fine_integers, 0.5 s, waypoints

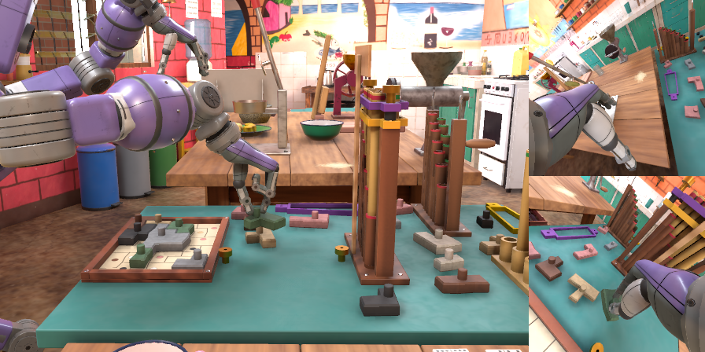R 558 -394 854, 0 0 -100, 97 -23 0, 2, tips 15 34 124, 16 59 126, 7 45 63, -10 43 56. L 580 49 1094, 0 0 -100, -100 0 0, 96, tips 15 12 123, 21 -106 124, 4 -106 125, -13 -107 122. Base. Camera 137 -1226 1128, 45 86 -22, 88 -47 -1
55789,-39370,85412,24605,19447,-13,245,1464,3447,12440,1569,5852,12562,684,4532,6305,-1020,4277,5567,57957,4886,109409,22196,-22208,12,9600,1507,1200,12308,2107,-10566,12423,399,-10621,12529,-1252,-10689,12154,0,0,0

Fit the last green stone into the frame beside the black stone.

52363,-36895,85395,16593,26663,-49,11,1597,4796,12027,1786,4541,12147,680,4539,6303,-1016,4197,5614,57987,4872,109401,22203,-22212,10,9600,1507,1200,12308,2107,-10566,12423,399,-10621,12529,-1252,-10689,12154,5,2,1
